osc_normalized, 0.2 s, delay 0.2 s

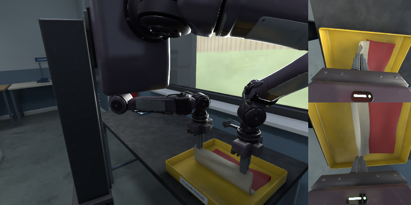R 394 -151 112, 0 0 -100, 98 18 0, 3. L 355 51 112, 2 0 -100, 98 19 2, 2. Base. Camera -79 -509 526, 35 89 -28, 92 -38 -5

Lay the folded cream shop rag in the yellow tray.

[-0.131, -0.024, -0.118, 0.000, 0.000, 0.000, 0.92, -0.130, -0.028, -0.115, 0.000, 0.000, 0.000, 1.00, 0.000, 0.000, 0.000]
